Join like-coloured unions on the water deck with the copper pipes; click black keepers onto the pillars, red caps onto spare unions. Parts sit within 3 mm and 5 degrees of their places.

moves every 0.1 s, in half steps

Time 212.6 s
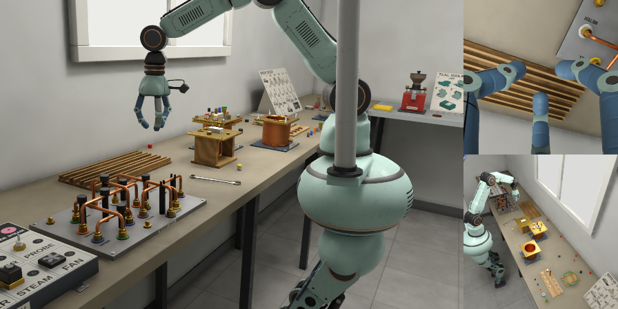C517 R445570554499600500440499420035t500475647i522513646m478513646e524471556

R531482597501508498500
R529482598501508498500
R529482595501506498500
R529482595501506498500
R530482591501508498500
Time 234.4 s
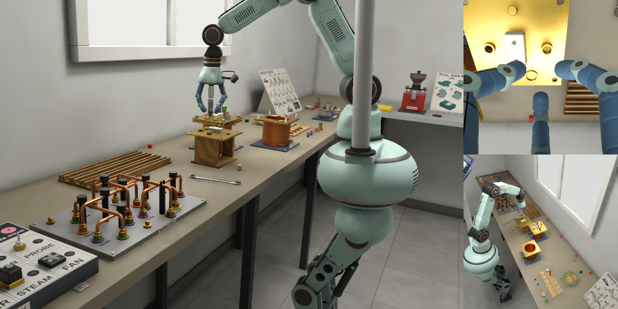C517 R485566612500600500415499447034t500475646i522512647m479512647e562463609

R517482587
R514486568
R508492542
hold
hold
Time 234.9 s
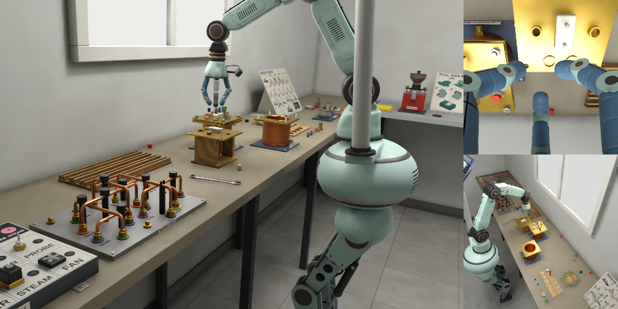C517 R488563628500600500415500447034t500475646i522512647m479512647e564462614

hold
R500500500
hold
B501496500
B502491500
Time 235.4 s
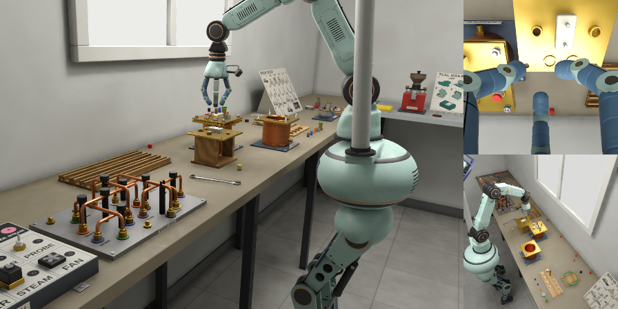C517 R488563628500600501415500447034t500475646i522512647m479512647e565462615

B504486500
B505482500
B506478501
B507475501
B508471500
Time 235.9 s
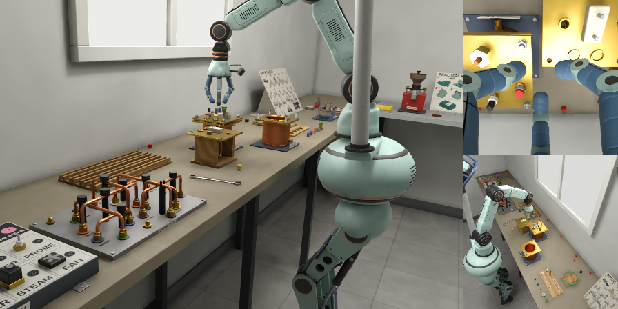C517 R491563640500600500415500447034t500475646i522512647m479512647e567462625

B508468500
B509466500
B510464501
B510464501
B509463500
